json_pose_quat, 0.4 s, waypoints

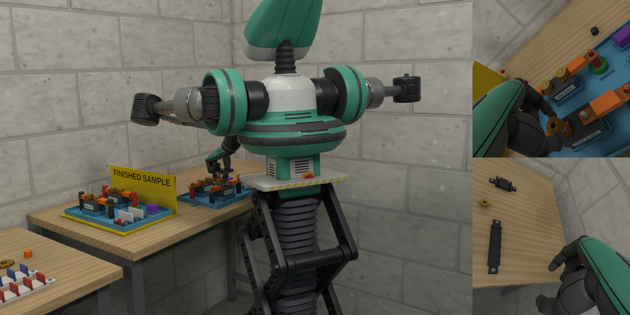R 436 -304 192, 0 0 -100, 100 -1 0, 24, tips 15 20 124, 15 74 126, 7 44 74, -10 40 66, -22 39 59. L 337 114 88, 2 4 -100, -86 -51 -3, 12, tips 16 -27 124, 16 -62 126, 6 -45 62, -10 -43 55, -22 -42 51. Base. Camera -1193 642 502, 91 -36 -20, -37 -93 -3
{"right": {"position": [0.436, -0.304, 0.192], "rotation": [0.000, 0.711, 0.703, 0.001], "gripper": 0.024, "thumb": [0.015, 0.020, 0.124], "index": [0.015, 0.074, 0.126], "middle": [0.007, 0.044, 0.074], "ring": [-0.010, 0.040, 0.066], "little": [-0.022, 0.039, 0.059]}, "left": {"position": [0.337, 0.114, 0.088], "rotation": [0.022, -0.868, 0.495, 0.003], "gripper": 0.012, "thumb": [0.016, -0.027, 0.124], "index": [0.016, -0.062, 0.126], "middle": [0.006, -0.045, 0.062], "ring": [-0.010, -0.043, 0.055], "little": [-0.022, -0.042, 0.051]}, "base": [0.000, 0.000, 0.000]}

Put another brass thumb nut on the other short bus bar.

{"right": {"position": [0.436, -0.304, 0.191], "little": [-0.021, 0.039, 0.059]}, "left": {"position": [0.336, 0.114, 0.078], "rotation": [0.021, -0.868, 0.496, 0.003], "gripper": 0.000, "thumb": [0.017, -0.039, 0.121], "index": [0.017, -0.051, 0.122], "ring": [-0.010, -0.044, 0.055], "little": [-0.021, -0.041, 0.051]}}
